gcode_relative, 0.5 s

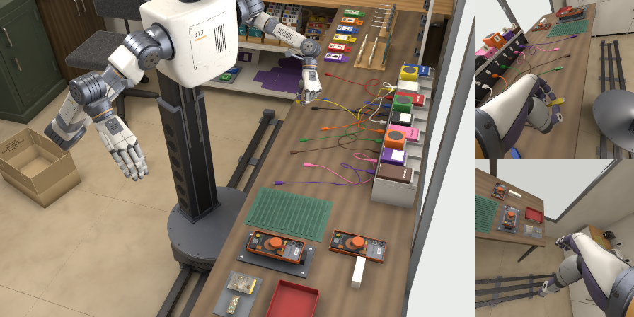R 360 -479 371, 0 0 -100, 100 0 0, 96, tips 15 -12 123, 21 106 124, 4 106 125, -13 107 122, -28 104 102. L 216 354 58, -15 -31 -94, -90 44 0, 3, tips 18 -34 106, 19 -58 108, 7 -45 65, -10 -42 57, -22 -41 52. Base. Camera 1319 -883 1237, -58 47 -66, 67 74 -6

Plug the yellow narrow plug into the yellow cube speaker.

T2 G91 G1 X29.7 Y79.1 Z47.1 A-0.4 B-0.3 C37.3 S0.1
T2 M100 (thumb) 0.3 -2.9 -1.3
T2 M100 (index) 0.4 3.1 -1.9
T2 M100 (middle) 0.0 0.0 -1.2
T2 M100 (ring) 0.1 -1.1 -1.1
T2 M100 (little) -0.4 -1.1 -0.7
